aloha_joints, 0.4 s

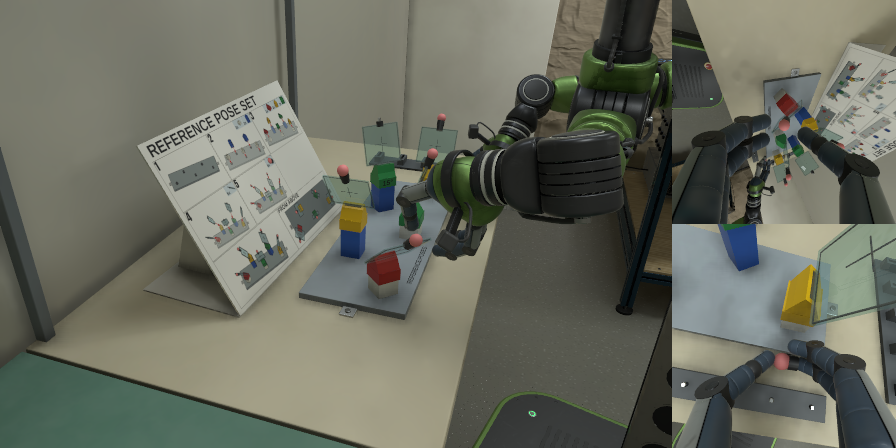R joints -24 -24 107 40 -61 53, 374 -37 42, 59 17 -79, 49 -85 19, 17, tips 0 -18 145, 12 13 145, -12 19 146. L joints 97 -16 118 74 -105 124, 224 440 194, 51 -33 -79, 86 25 45, 29, tips 0 24 145, 12 -22 147, -12 -23 147. Torso joints 769. Base. Camera -48 1041 550, 51 -72 -47, -82 -57 0
[1.687, -0.273, 2.065, 1.296, -1.841, 2.172, 0.23, 0.000, 0.024, 0.145, 0.012, -0.022, 0.147, -0.012, -0.023, 0.147, -0.411, -0.424, 1.863, 0.703, -1.064, 0.931, 0.14, 0.000, -0.018, 0.145, 0.012, 0.013, 0.145, -0.012, 0.019, 0.146, 0.769, 0.000, 0.000, 0.000]

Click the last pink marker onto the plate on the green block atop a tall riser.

[1.686, -0.273, 2.065, 1.296, -1.841, 2.172, 0.23, 0.000, 0.024, 0.145, 0.012, -0.023, 0.147, -0.012, -0.022, 0.147, -0.593, -0.360, 1.838, 0.672, -1.063, 1.000, 0.02, 0.000, -0.014, 0.144, 0.012, 0.014, 0.145, -0.012, 0.012, 0.144, 0.769, 0.000, 0.000, 0.000]
